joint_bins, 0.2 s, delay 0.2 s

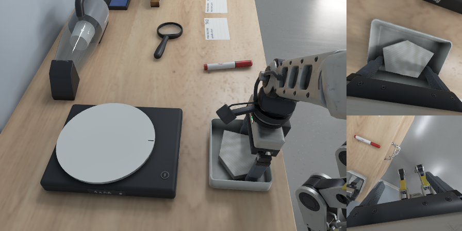R joints 114 9 -89 99 -66 91 -90, 339 38 251, 0 0 -100, 0 -100 0, 110. L joints 0 110 -39 134 68 -49 95, 259 401 19, 10 10 -99, 73 -68 0, 110. Torso joints 373. Camera 72 742 554, 52 -41 -75, -64 -77 -3

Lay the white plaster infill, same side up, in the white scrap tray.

128 128 128 128 128 128 128 255 133 136 128 133 136 129 126 255 128
